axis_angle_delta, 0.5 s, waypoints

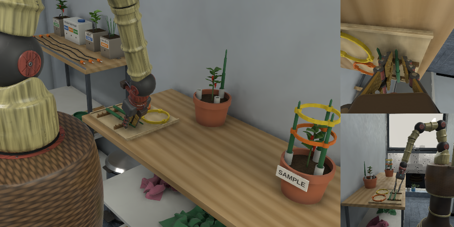R 502 302 835, 16 58 -80, -97 -6 -24, 22. Camera -160 -783 1501, 56 70 -44, 79 -61 3

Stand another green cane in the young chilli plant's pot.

position: 0.0 0.0 0.0; rotation: 0.45 -0.75 -0.49 0.1; gripper: 0.0
